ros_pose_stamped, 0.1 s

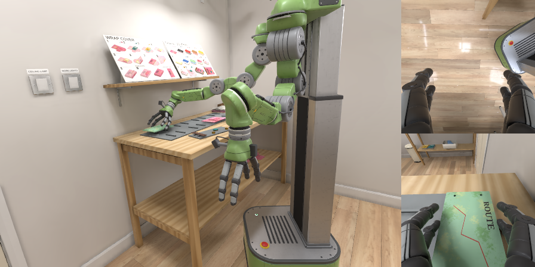R 735 -216 48, 44 65 -62, 83 -56 0, 108, tips 18 -62 147, 18 62 147, -18 64 146, -18 -64 146. L 290 510 6, 0 0 -100, -56 -83 0, 126, tips 18 74 147, 18 -74 147, -18 -74 147, -18 74 147. Base. Camera 341 1086 324, 9 -96 -25, -99 -8 -7
right_pose: {position: {x: 0.7349, y: -0.2155, z: 0.0478}, orientation: {x: -0.794, y: -0.421, z: -0.387, w: 0.206}}
right_gripper: {position: 0.1076}
right_thumb: {thumb_x: 0.0184, thumb_y: -0.0620, thumb_z: 0.1466}
right_index: {index_x: 0.0184, index_y: 0.0616, index_z: 0.1468}
right_middle: {middle_x: -0.0184, middle_y: 0.0639, middle_z: 0.1458}
right_ring: {ring_x: -0.0184, ring_y: -0.0635, ring_z: 0.1460}
left_pose: {position: {x: 0.2904, y: 0.5100, z: 0.0056}, orientation: {x: 0.955, y: -0.295, z: 0.000, w: 0.000}}
left_gripper: {position: 0.1261}
left_thumb: {thumb_x: 0.0184, thumb_y: 0.0740, thumb_z: 0.1466}
left_index: {index_x: 0.0184, index_y: -0.0741, index_z: 0.1465}
left_middle: {middle_x: -0.0184, middle_y: -0.0741, middle_z: 0.1465}
left_ring: {ring_x: -0.0184, ring_y: 0.0741, ring_z: 0.1465}
base: {forward: 0.0000, left: 0.0000, turn_left: 0.000}

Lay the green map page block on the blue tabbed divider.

right_pose: {position: {x: 0.7351, y: -0.2159, z: 0.0619}, orientation: {x: -0.794, y: -0.421, z: -0.386, w: 0.206}}
right_gripper: {position: 0.1072}
right_thumb: {thumb_x: 0.0184, thumb_y: -0.0619, thumb_z: 0.1467}
right_index: {index_x: 0.0184, index_y: 0.0613, index_z: 0.1467}
right_middle: {middle_x: -0.0184, middle_y: 0.0571, middle_z: 0.1468}
right_ring: {ring_x: -0.0184, ring_y: -0.0565, ring_z: 0.1470}
left_pose: {position: {x: 0.2903, y: 0.5099, z: 0.0057}, orientation: {x: 0.955, y: -0.295, z: 0.000, w: 0.001}}
base: {forward: -0.0001, left: -0.0001, turn_left: 0.000}
